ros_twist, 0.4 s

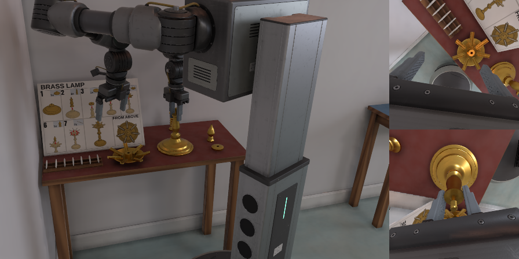R 448 -68 851, 0 0 -100, -100 -3 0, 33. L 456 235 943, 24 4 -97, 22 -98 2, 110. Base. Camera -706 910 1496, 66 -62 -42, -67 -74 4

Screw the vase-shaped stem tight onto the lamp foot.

right_twist: {linear: {x: 0.000, y: 0.001, z: -0.001}, angular: {x: 0.00, y: -0.01, z: -1.56}}
right_gripper: {position: 0.001}
left_twist: {linear: {x: 0.000, y: 0.000, z: 0.000}, angular: {x: 0.00, y: 0.00, z: 0.00}}
left_gripper: {position: 0.110}
cmd_vel: {linear: {x: 0.000, y: 0.000}, angular: {z: 0.000}}
